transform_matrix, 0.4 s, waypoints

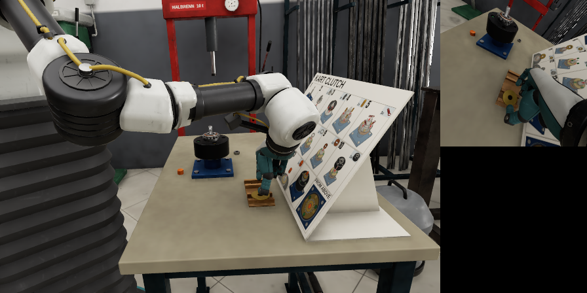R 376 -437 887, -14 11 -98, 64 77 0, 33, tips 16 14 109, 16 80 109, 6 44 74, -10 40 66, -21 39 60. Base. Camera -20 -848 1185, 55 77 -32, 81 -59 -5
matrix: -0.759 0.637 -0.135 0.376 0.627 0.771 0.111 -0.437 0.175 -0.001 -0.985 0.887; gripper: 0.033; thumb: 0.016 0.014 0.109; index: 0.016 0.080 0.109; middle: 0.006 0.044 0.074; ring: -0.010 0.040 0.066; little: -0.021 0.039 0.060
base: 0.000 0.000 0.000

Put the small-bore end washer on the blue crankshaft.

matrix: -0.758 0.637 -0.136 0.377 0.628 0.771 0.111 -0.438 0.176 -0.001 -0.984 0.860; middle: 0.006 0.044 0.075; ring: -0.010 0.041 0.066
